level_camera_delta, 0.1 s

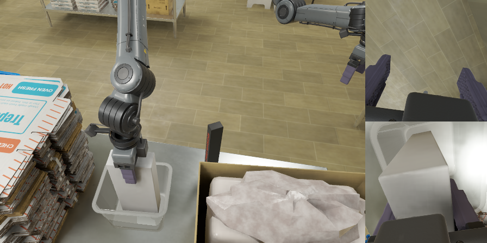R -136 608 408, 0 100 0, -9 0 -100, 54. L 614 594 803, 0 100 0, -79 0 -61, 94. Base. Camera 812, -1 72 69, 100 1 0

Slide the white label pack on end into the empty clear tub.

R499501500500500500525 L500500500 B500500500
